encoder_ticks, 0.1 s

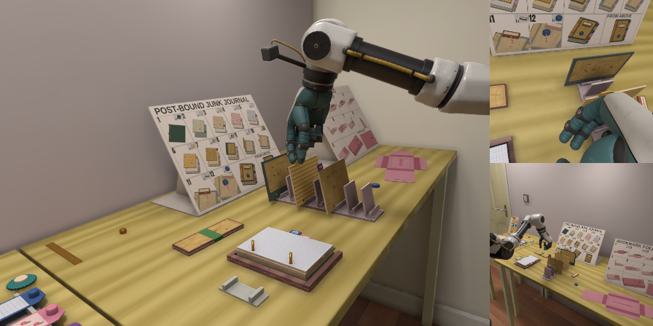R joints 32 4 80 -5 -98 63, 553 -275 933, -3 41 -91, 44 -82 -38, 16, tips 15 31 124, 24 62 125, 6 63 125, -10 40 66, -21 39 60. Torso joints 425. Base. Camera 437 377 1092, 33 -91 -25, -94 -32 -5
2415,2098,2960,1987,935,2770,16,15,31,124,24,62,125,6,63,125,-10,40,66,-21,39,60,425,0,0,2048

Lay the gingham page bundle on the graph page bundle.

2408,2124,2969,1991,978,2666,16,15,31,124,23,63,125,6,62,125,-10,40,66,-22,39,59,425,0,0,2048
